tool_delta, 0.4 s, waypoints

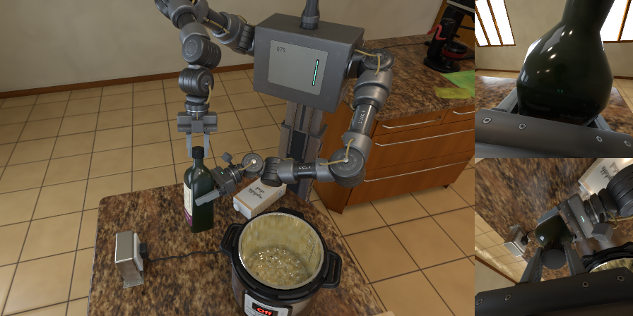R -120 591 670, -3 94 -33, 99 7 11, 36. L -137 718 617, -86 12 -49, -44 28 85, 82. Camera 908, 0 67 74, 100 0 0

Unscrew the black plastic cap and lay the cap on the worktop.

R499499497501499399465 L501500498500501501490
